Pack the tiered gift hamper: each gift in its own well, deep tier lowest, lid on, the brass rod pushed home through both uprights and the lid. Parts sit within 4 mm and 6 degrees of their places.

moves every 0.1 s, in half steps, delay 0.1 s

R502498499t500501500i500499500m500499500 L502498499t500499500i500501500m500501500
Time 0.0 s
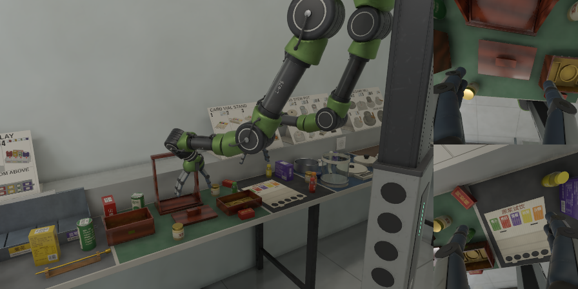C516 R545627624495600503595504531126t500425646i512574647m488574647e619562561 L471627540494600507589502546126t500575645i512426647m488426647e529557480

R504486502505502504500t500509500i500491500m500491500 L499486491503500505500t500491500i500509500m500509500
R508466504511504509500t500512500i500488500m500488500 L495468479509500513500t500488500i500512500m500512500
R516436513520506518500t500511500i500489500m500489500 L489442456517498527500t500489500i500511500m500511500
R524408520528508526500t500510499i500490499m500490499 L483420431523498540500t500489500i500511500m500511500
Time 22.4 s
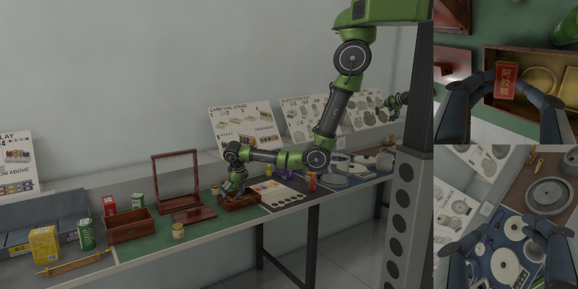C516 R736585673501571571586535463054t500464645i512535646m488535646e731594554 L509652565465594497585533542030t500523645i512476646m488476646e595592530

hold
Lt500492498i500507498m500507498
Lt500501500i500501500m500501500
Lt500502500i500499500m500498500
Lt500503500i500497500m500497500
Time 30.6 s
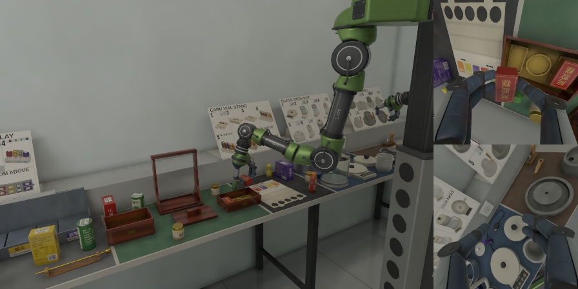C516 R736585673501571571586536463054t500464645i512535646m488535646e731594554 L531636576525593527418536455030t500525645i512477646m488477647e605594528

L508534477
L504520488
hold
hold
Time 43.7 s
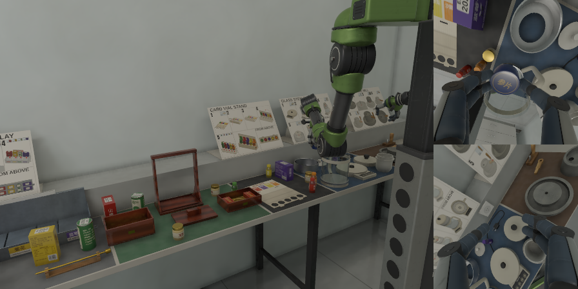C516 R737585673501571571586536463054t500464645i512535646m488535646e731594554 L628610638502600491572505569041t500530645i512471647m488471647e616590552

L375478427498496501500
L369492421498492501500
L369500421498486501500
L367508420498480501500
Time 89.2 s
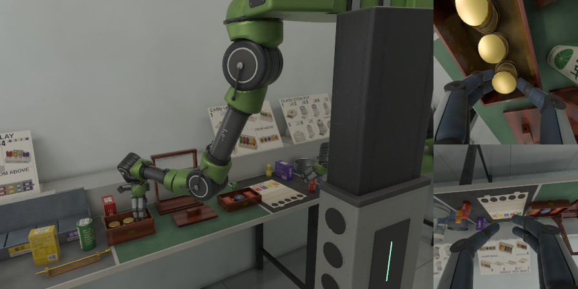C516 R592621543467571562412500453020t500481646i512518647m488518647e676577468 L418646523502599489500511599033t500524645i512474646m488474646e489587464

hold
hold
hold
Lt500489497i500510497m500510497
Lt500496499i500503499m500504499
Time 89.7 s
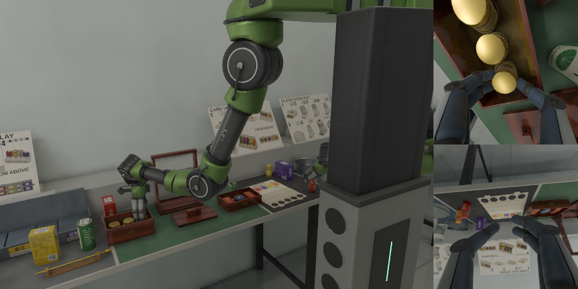C516 R592621543467571562412500453020t500481646i512518647m488518647e676577468 L418647523502599490500510599033t500524645i512474646m488474646e489587464

Lt500501500i500499500m500499500
Lt500502500i500498500m500498500
Lt500503500i500497500m500497500
hold
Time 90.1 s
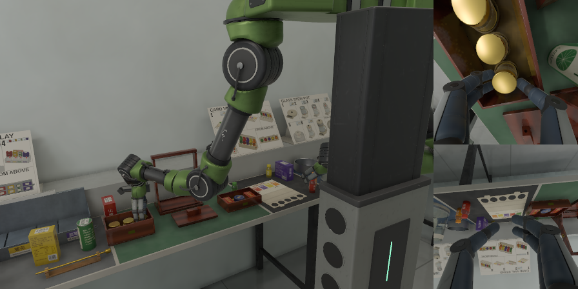C516 R592621543467571562412500453020t500481646i512518647m488518647e676577468 L418647523502599489500510599038t500527645i512472646m488472646e489587464

Lm500498500
Lm500501500
Lm500501500
L502490499
L502480499i500501500
L502470499t500502500
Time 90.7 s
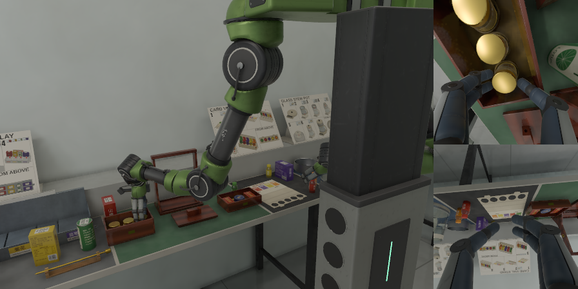C516 R592621543467571562412500453020t500481646i512518647m488518647e675577467 L418646523502599490500510599040t500528645i512471646m488471646e489587464

L502462499
L500454497i500499500m500499500
L500452497i500499500
L500462497
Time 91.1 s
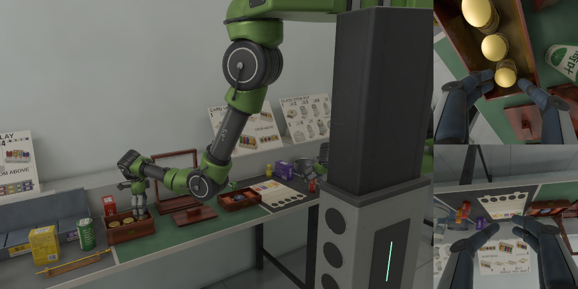C516 R592621543467571562412500453020t500481646i512518647m488518647e676577468 L418641523502599490500510599042t500530645i512471646m488471646e489587464

hold
L502490499
hold
hold
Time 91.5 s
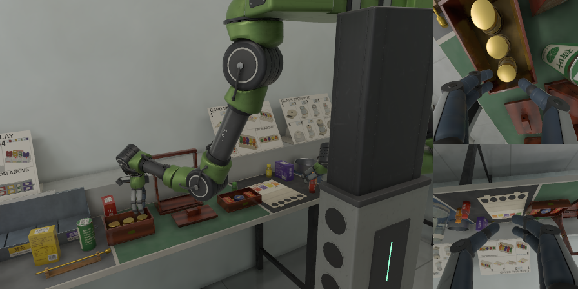C516 R592621543467571562412500453020t500481646i512518647m488518647e676577468 L418637522502599490500510599043t500530645i512470646m488471646e489587464

hold
L499484488511492502500t500492500i500508500m500508500
L495472476522484504500t500489500i500512500m500511500
L489466446537470508500t500498500i500501500m500501500
L482470419550458511500t500495498i500504499m500504499
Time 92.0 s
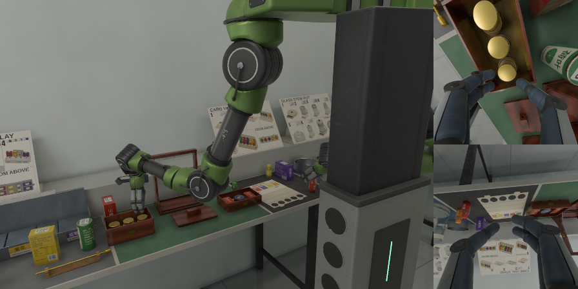C516 R592621543467571562412500453020t500481646i512518647m488518647e676577468 L417635521501600496495504600028t500523645i512478646m488478646e492589460

L478486400559450515500t500497500i500503500m500503500
L478504396562448515500
L482524415554454514500t500498501i500504501m500503501
L486534439544462510500t500496499i500503499m500503499
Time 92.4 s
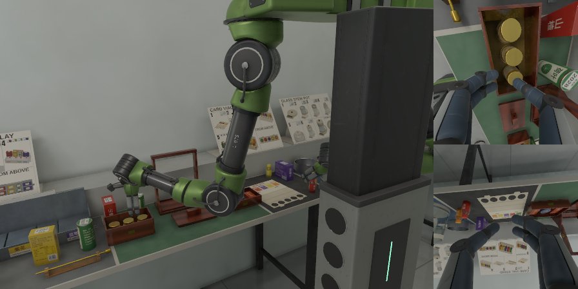C516 R592621542467571562412500453020t500481646i512518647m488518647e675577467 L414633507491596526472473592022t500520645i512480646m488480646e507594447

L492530464527474508500t500490497i500508498m500508498
Lt500498499i500502499m500502499
Lt500503501i500499501m500499501
hold
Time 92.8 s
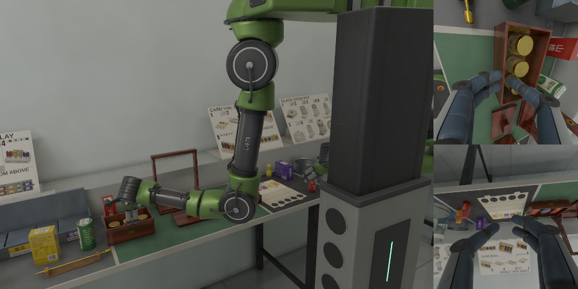C516 R592621542467571562412500453020t500481646i512518647m488518647e675577467 L413637502482591538461458582012t500514644i512485645m488485645e513595445

hold
hold
L501514502
L498528504
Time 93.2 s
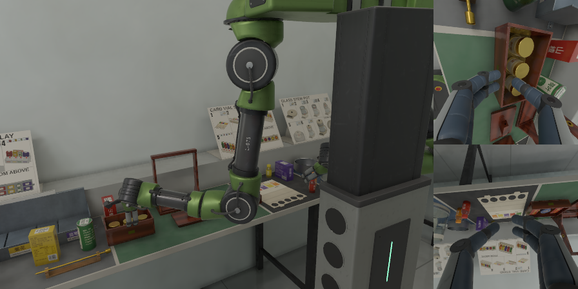C516 R592621542467571562412500453020t500481646i512518647m488518647e675577467 L413638502482591538461458582019t500519645i512483647m488482646e513595445

L497542507
L497548507
L499544506
L498536504
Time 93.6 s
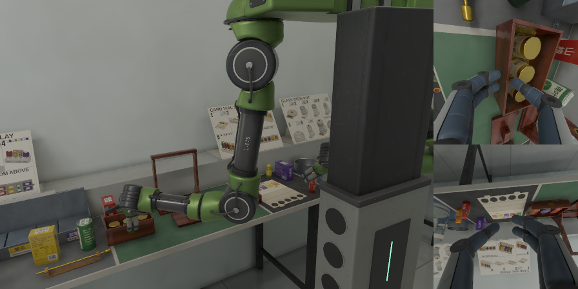C516 R592621542467571562412500453020t500481646i512518647m488518647e675577467 L412645503482591538461458582019t500519645i512483647m488482646e512595445

L498522501
hold
L500504500
hold
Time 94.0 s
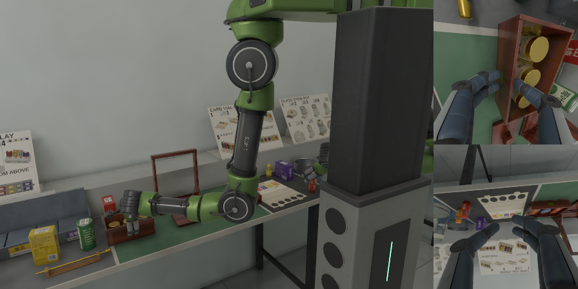C516 R592621542467571562412500453020t500481646i512518647m488518647e675577467 L412648503482591538461458582019t500519645i512483647m488482646e512595445

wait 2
Lt500496500i500505500m500505500
hold
Lt500496500i500505500m500505500
Lt500496500i500505500m500505500
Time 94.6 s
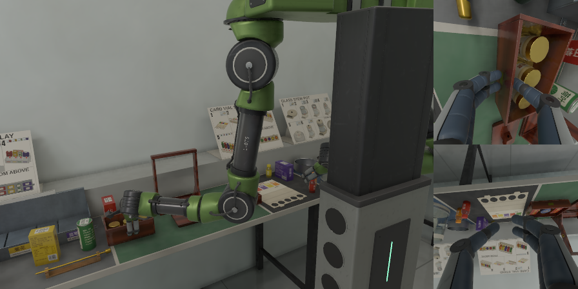C516 R592621542467571562412500453020t500481646i512518647m488518647e675577467 L412648503482591538461458582012t500516645i512486647m488486647e512595445

Lt500496500i500505500m500505500
Lt500496500i500505500m500505500
Lt500501500i500506500m500505500
Lt500495498i500505498m500504498
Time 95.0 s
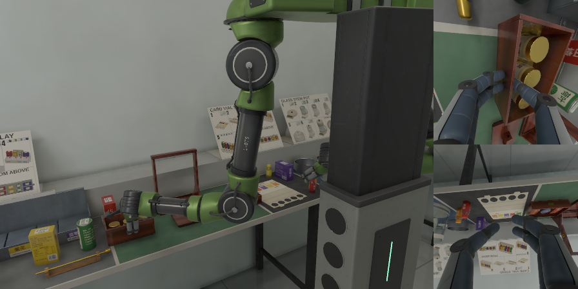C516 R592621542467571562412500453020t500481646i512518647m488518647e675577467 L412648503482591538461458582005t500514646i512491648m488491647e512595445

Lt500484492i500513494m500512494
Lt500473485i500520489m500519490
L500492500t500471483i500522488m500520489
L502480499501500502500m500520489
L502466499t500473484
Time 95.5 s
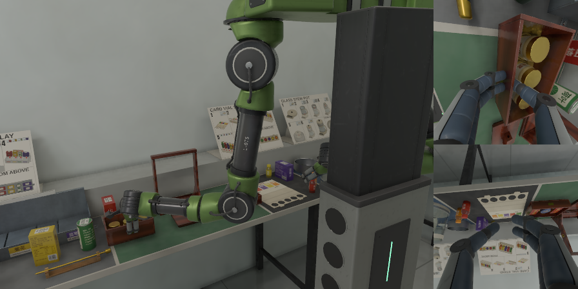C516 R592621543467571562412500453020t500481646i512518647m488518647e675577467 L412648503482591537461458582001t500511644i512493646m488493646e512595445

L502456499
L510444500
L522430504
L542422507
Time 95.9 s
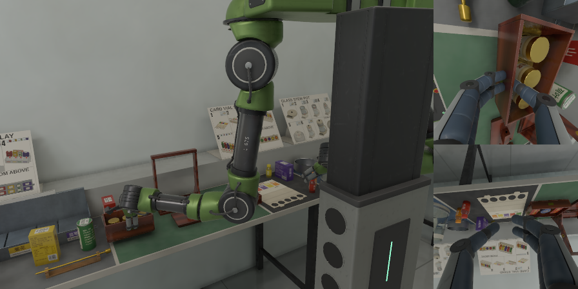C516 R592621542467571562412500453020t500481646i512518647m488518647e675577467 L412642503482591537461458582001t500511645i512493646m488493646e513595445

L564424514503502500500
L583434517
L594446522
L602456526
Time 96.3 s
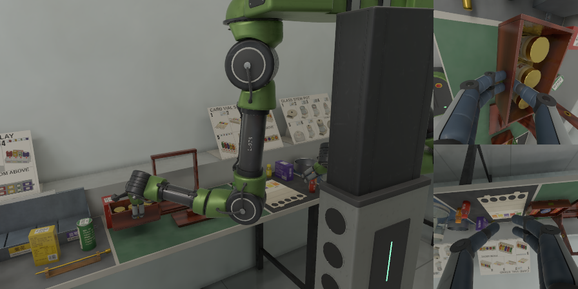C516 R592621543467571562412500453020t500481646i512518647m488518647e675577467 L422631506482591537461458582001t500511645i512493646m488493646e522596442

L603464528
L604472532503502500500
L605478534
L604484537
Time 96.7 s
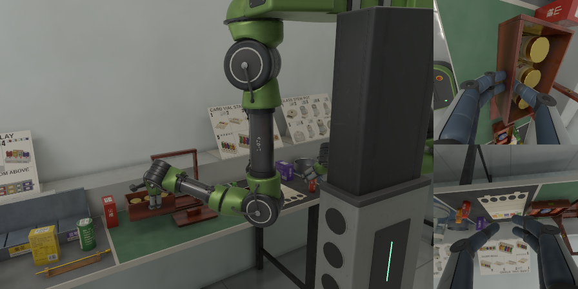C516 R592621543467571562412500453020t500481646i512518647m488518647e675577467 L438626511482591537462459582001t500511644i512493646m488493646e532595437

L604490539503502500500
L600496545
L599500550
L590508559503502500500
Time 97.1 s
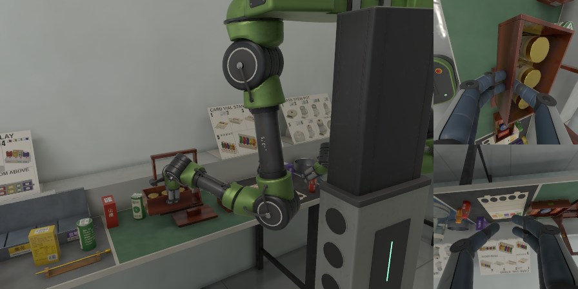C516 R592621543467571562412500453020t500481646i512518647m488518647e675577467 L453626518482591537462459583001t500511644i512493646m488493646e538594430

L579514567
L558520569
L535522566
L516518550503502500500
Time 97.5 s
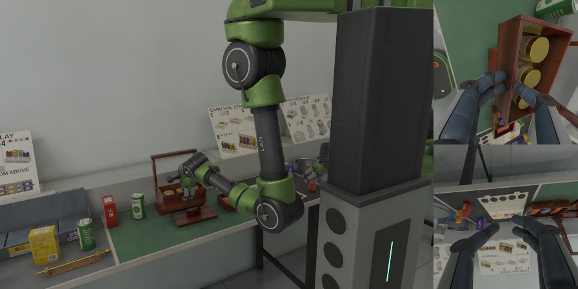C516 R592621542467571562412500453020t500481646i512518647m488518647e675577467 L465628529483591537463459583001t500511644i512493646m488493646e534594427

L506510530
L502502513
hold
L502496499504500502500
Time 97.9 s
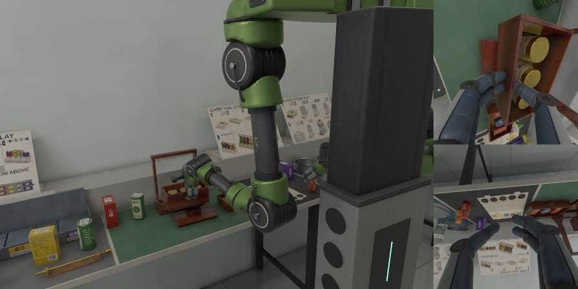C516 R592621543467571562412500453020t500481646i512518647m488518647e675577467 L466631534483591537463459583001t500511644i512493646m488493646e532594429

hold
hold
hold
L493498515506500501500
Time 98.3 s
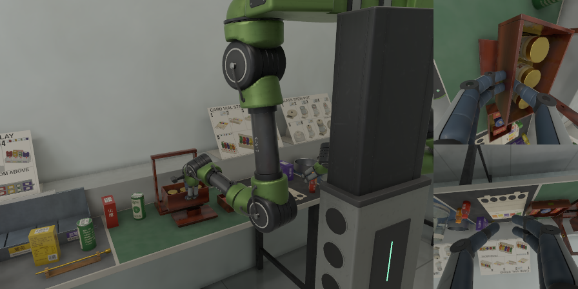C516 R592621543467571562412500453020t500481646i512518647m488518647e675577467 L466631534483591538463458583001t500511644i512493646m488493646e532594429

L484500533
L478506552
L475510562
L475516564
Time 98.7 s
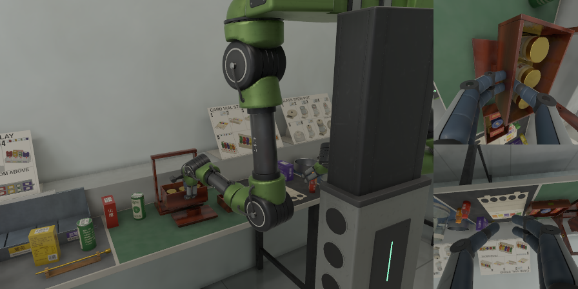C516 R592621542467571562412500453020t500481646i512518647m488518647e675577467 L463632540483590539463457582001t500511645i512493646m488493646e528595434

L473518563504500502500i500522487m500520490
L473520563
L475522562
L477522558
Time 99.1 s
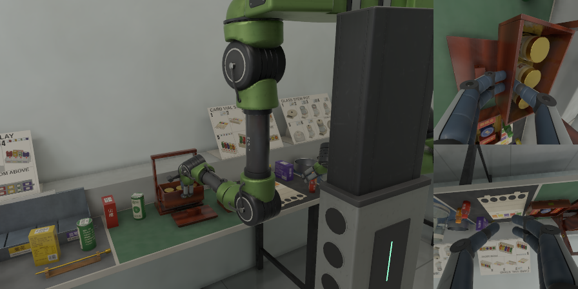C516 R592621543467571562412500453020t500481646i512518647m488518647e675577467 L458636550482590540463457582001t500511644i512493646m488493646e522596443

L480520551
L481516543
L485514535
L490512527
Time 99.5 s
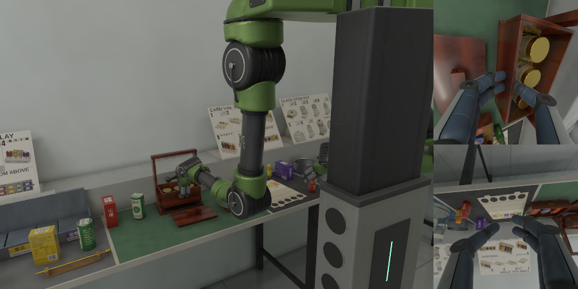C516 R592622543467571562412500453020t500481646i512518647m488518647e676577468 L455640559482590540463457582001t500511644i512493646m488493646e518595450

L492510523
L495510513
L497512507
L500512500
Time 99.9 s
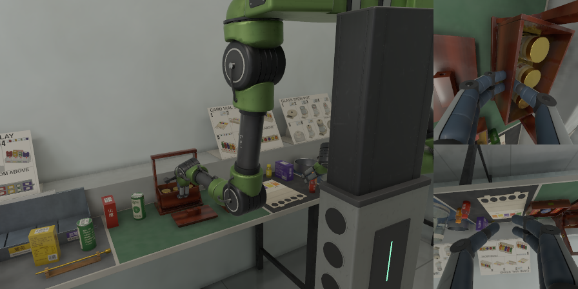C516 R592621543467571562412500453020t500481646i512518647m488518647e676577468 L453642562482590540463456582001t500511644i512493646m488493646e516595453

L502514499
hold
hold
hold
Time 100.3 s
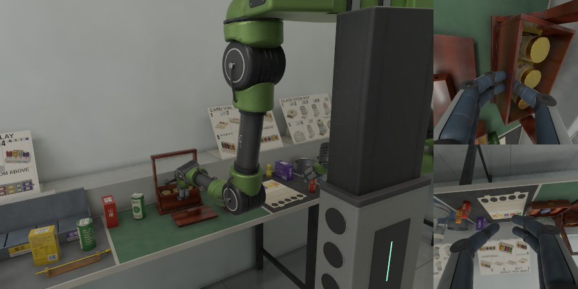C516 R592621543467571562412500453020t500481646i512518647m488518647e676577468 L453645562482590540463456582001t500511644i512493646m488493646e516595453

hold
hold
L502496496
R499500498500498500500 L500498497500500500500t500479489i500517492m500515493
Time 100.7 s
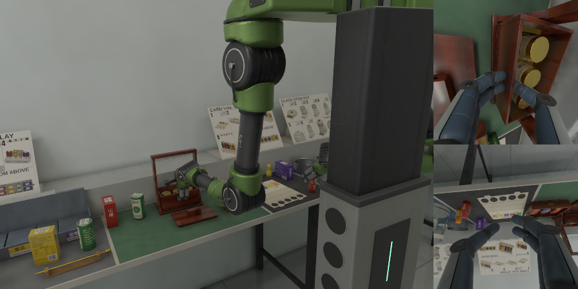C516 R592622543467571562412500453020t500481646i512518647m488518647e676577468 L453645562482590540463456582001t500511644i512493646m488493646e516595453

R478504503502488496500 Lt500493497i500506498m500505498
R454508511506476491500 Lt500501500i500499500m500499500
R416512520510458486500 Lt500502500i500498500m500498500
R389514527513444481500 Lt500503500i500497500m500497500
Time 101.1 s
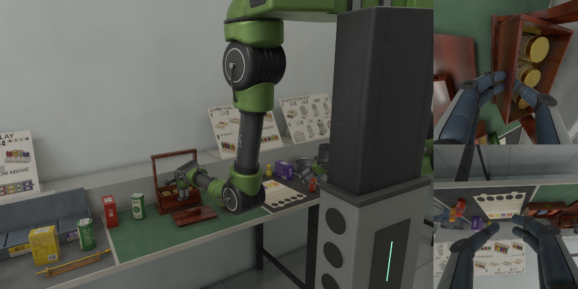C516 R586623544463571560418504444020t500481646i512518647m488518647e673579469 L453645562483590540463457582005t500514645i512491647m488491646e516595453

R370514531515434477500 Lt500503500i500496500m500496500
R362514534517428476500 L500498497t500505500i500493500m500493500
R358516534517426476500 L502488496t500503500
R358522534517426476500 L503472493
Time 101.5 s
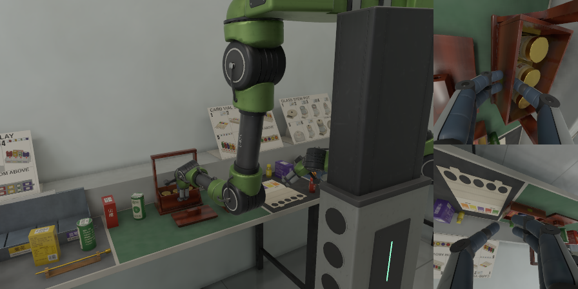C516 R565625549451572550445519419020t500481646i512518647m488518647e661586472 L453645562482590540463456582016t500518645i512485646m488485646e516595453

R359528536517426476500 L505452489500502503500
R362538536517426476500 L505432482499508508500
R369552536517424476500 L496412466499518520500
R379564534517426476500 L480396448497530534500
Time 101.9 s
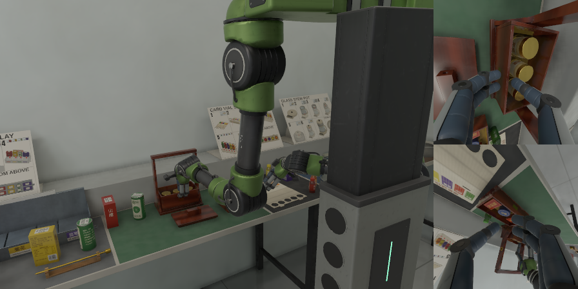C516 R542632553444575535484532407020t500481646i512518647m488518647e646592476 L453635560480589540468455584018t500518645i512483647m488484646e517595451

R405570528515434480500 L464394428498538546500
R433568520514448485500 L452398414497542551500
R463550514509466491500 L442408404498544553500
L436414398496546554500
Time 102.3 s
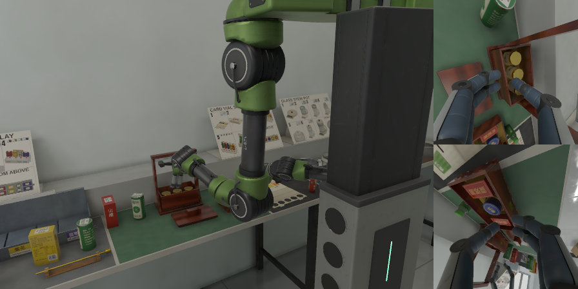C516 R529642557443579524516539409020t500481646i512518647m488518647e636594480 L446620548467584544498453588018t500518645i512483647m488484646e521595444

R494510502502492499500 L432422396496546554500
L430430398497544551500
L438444412498538546500
L450458430498530536500
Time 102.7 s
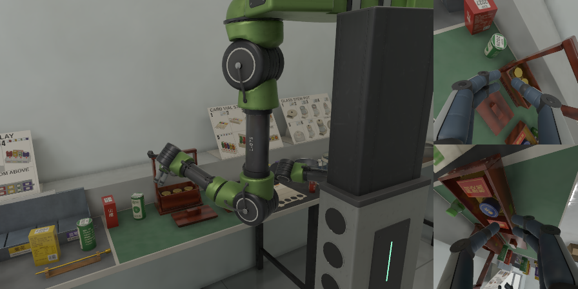C516 R529644557443579522520539410020t500481646i512518647m488518647e634594480 L436608532457574551531459586018t500518645i512483647m488484646e524596441

L469474456497518524500
L485484476499510513500
L495492489
hold
